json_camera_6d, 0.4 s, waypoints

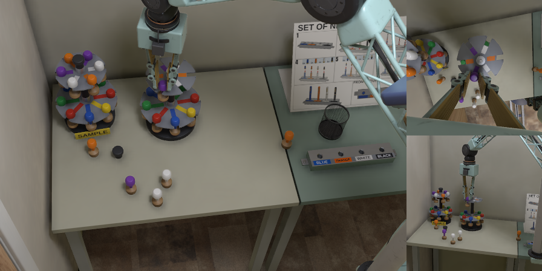R -118 -161 1619, -5 57 82, 98 17 -5, 28. Camera 2296, 5 -57 -82
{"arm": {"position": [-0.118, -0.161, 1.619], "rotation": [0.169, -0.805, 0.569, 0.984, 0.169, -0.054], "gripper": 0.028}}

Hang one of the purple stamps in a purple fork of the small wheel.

{"arm": {"position": [-0.105, -0.157, 1.618], "rotation": [0.038, -0.822, 0.568, 0.998, 0.057, 0.015], "gripper": 0.026}}
